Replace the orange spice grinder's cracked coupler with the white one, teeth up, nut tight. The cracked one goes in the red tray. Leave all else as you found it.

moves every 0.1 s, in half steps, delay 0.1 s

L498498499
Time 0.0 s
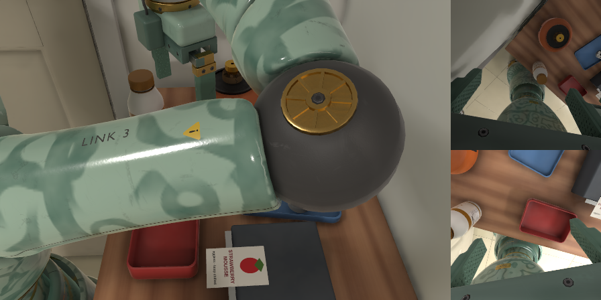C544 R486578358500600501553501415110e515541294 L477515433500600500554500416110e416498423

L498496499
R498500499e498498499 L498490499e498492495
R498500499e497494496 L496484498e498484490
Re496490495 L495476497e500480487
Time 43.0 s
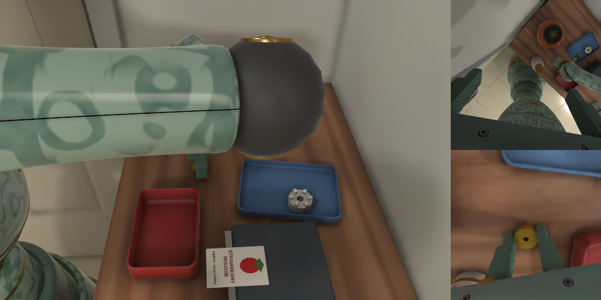C544 R489631373500600500520500402028e508545311 L470483429506600504554500416110e410472414

hold
hold
R500498500
R500480500
R500458500
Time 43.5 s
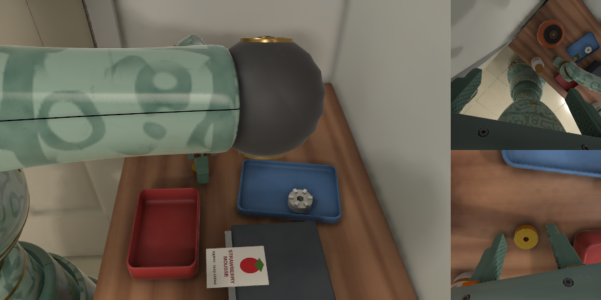C544 R489630373500600500520500402053e508545311 L470483429506600504554500416110e410472414

R503436504
R504420509500502500500
R510412523500504500500
R516412538500504500500
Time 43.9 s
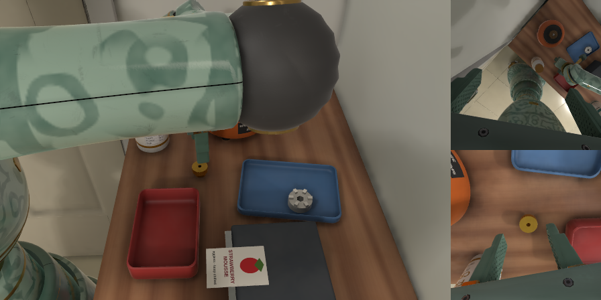C544 R489616375500600501519501402053e509538309 L470483429506600504554500416110e410472414

R521418554500504500500
R525426565500504500500
R531442575500504500500
R534456581500504500500
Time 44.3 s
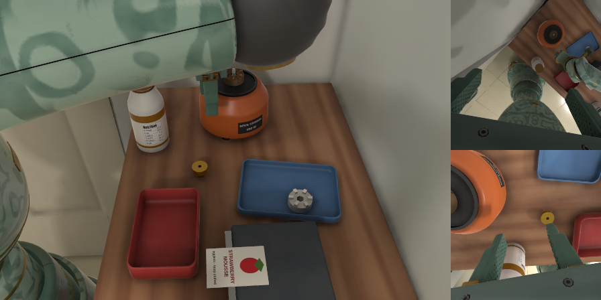C544 R494599386500600501516501401053e507528316 L470483429506600504554500416110e410472414

R536472587
R537486589501504498500
R534500581
R528506567501502498500
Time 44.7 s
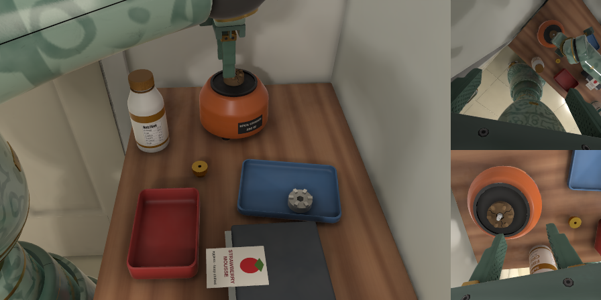C544 R502594405500600501513501401053e500526331 L470483429506600504554500416110e410472414

R518506539
hold
R502500501
hold
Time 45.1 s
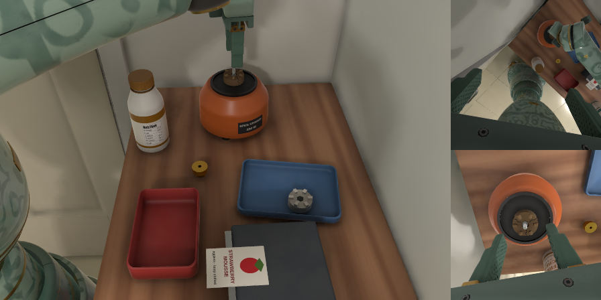C544 R505595412500600501513501401053e495529341 L470483429506600504554500416110e410472414

R500502500
R500516500
R497534501
R497540501
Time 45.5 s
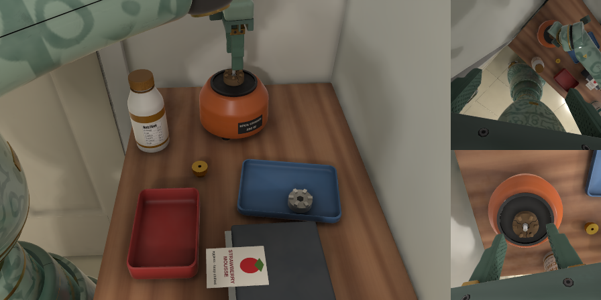C544 R505597412500600501513501401053e495530341 L470483429506600504554500416110e410472414

R497538501
R498532499
R498528499
R500516500
